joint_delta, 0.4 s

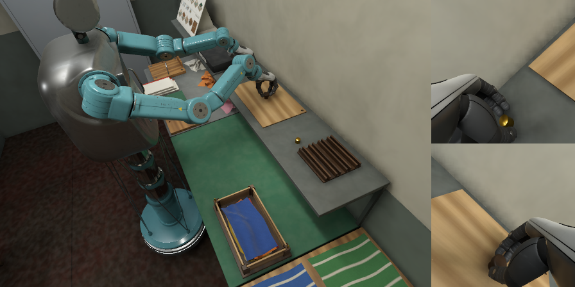R joints 57 5 -38 59 15 -71 30, 647 -116 352, 3 -1 -100, 100 0 3, 18, tips 15 30 124, 21 63 125, 4 63 125. L joints 61 4 -36 45 17 -61 25, 676 138 340, 4 0 -100, -100 0 -4, 29, tips 12 -26 124, 21 -70 125, 4 -70 126. Torso joints 527. Base. Camera 171 -943 1064, 16 66 -73, 92 -36 -12

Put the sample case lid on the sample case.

R500500500498500501500486t503527489i499482493m501491496 L498504502505502498497499t501500500i499500499m500500500 B500500500
